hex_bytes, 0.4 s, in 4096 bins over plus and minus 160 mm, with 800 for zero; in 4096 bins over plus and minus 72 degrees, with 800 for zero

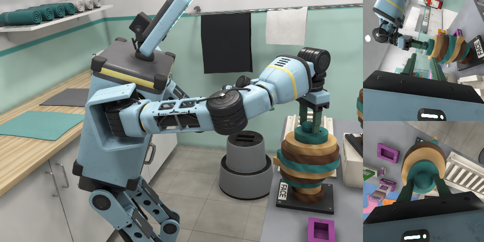R 352 499 972, 0 100 0, -28 0 96, 53. L 276 490 1164, 25 0 -97, 0 100 0, 37. Base. Camera 765, -4 42 91, 99 10 0

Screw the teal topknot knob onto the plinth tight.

8008008008007FF7F7B5C800800800800800800AAF800800800
